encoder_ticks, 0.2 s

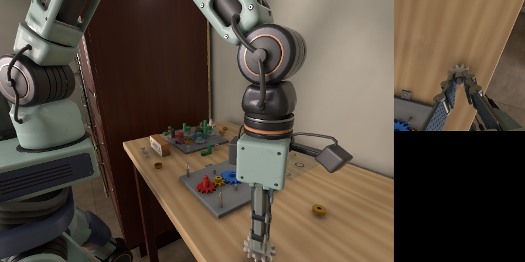R joints 46 37 -17 104 16 41 -9, 289 -419 56, 1 0 -100, -88 -47 -1, 16. Torso joints 395. Base. Camera 61 -583 332, 52 79 -32, 82 -56 -4
2568,2468,1859,3232,2229,2513,1941,16,395,0,0,2048

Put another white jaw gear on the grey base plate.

2519,2414,1873,3267,2194,2528,1922,9,395,0,0,2048
